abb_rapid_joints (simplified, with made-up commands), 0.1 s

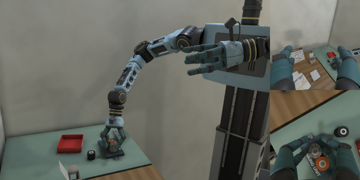R joints -28 73 -12 99 78 -32 59, 367 -406 54, 33 24 -91, 57 -82 0, 33, tips 18 -25 131, 19 24 131, -19 25 131, -19 -25 131. L joints 38 33 -33 138 -130 58 -71, 439 -23 512, 54 -81 -22, -83 -56 3, 112, tips 19 66 131, 19 -66 131, -19 -66 131, -19 66 131. Torso joints 845. Camera 1020 292 620, -72 -63 -30, -67 74 4
T_ROB_R: MoveAbsJ [-27.8,72.8,-12.1,99.3,78.5,-32.4,59.3], v10, fine, tool0;
T_ROB_R: g_MoveTo 32.9;
T_ROB_R: Set_thumb [18.4,-24.7,131.1];
T_ROB_R: Set_index [18.6,24.4,130.8];
T_ROB_R: Set_middle [-18.6,25.2,131.1];
T_ROB_R: Set_ring [-18.6,-24.9,131.0];
T_ROB_L: MoveAbsJ [38.5,33.3,-33.1,138.0,-130.4,58.3,-71.4], v10, fine, tool0;
T_ROB_L: g_MoveTo 111.7;
T_ROB_L: Set_thumb [18.6,66.1,131.0];
T_ROB_L: Set_index [18.6,-66.2,131.0];
T_ROB_L: Set_middle [-18.6,-66.2,131.0];
T_ROB_L: Set_ring [-18.6,66.2,131.0];
Set_torso [845.0];

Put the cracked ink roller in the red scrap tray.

T_ROB_R: MoveAbsJ [-35.3,79.7,-6.8,103.2,82.0,-29.4,62.2], v300, fine, tool0;
T_ROB_R: g_MoveTo 16.9;
T_ROB_R: Set_thumb [18.4,-16.4,128.6];
T_ROB_R: Set_index [18.6,11.4,126.8];
T_ROB_R: Set_middle [-18.6,10.7,127.1];
T_ROB_R: Set_ring [-18.6,-11.6,127.0];
